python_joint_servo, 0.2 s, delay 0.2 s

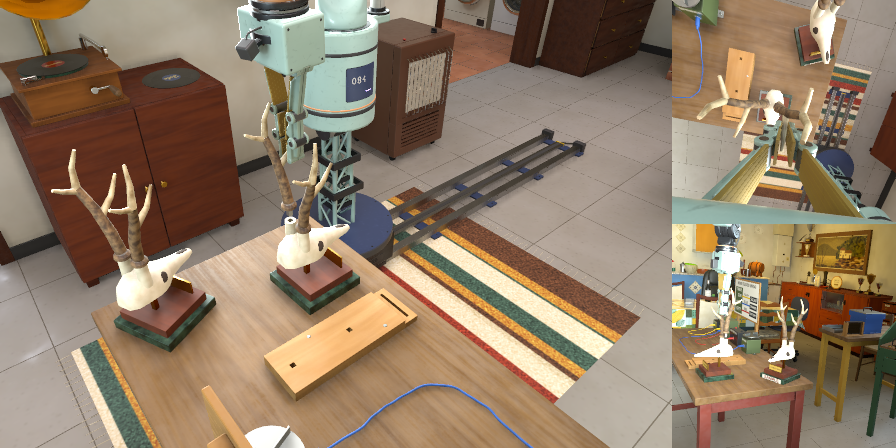R joints 45 49 72 0 62 41, 686 -655 320, -3 4 -100, -100 -7 3, 9. Torso joints 244. Camera 1366 -1094 746, -63 50 -60, 63 78 -1
arm.servo_j([0.786, 0.855, 1.265, 0.004, 1.074, 0.715])
arm.gripper.move(0.009)
torso.move(0.244)

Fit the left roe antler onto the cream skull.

arm.servo_j([0.786, 0.852, 1.276, 0.007, 1.059, 0.711])
arm.gripper.move(0.000)
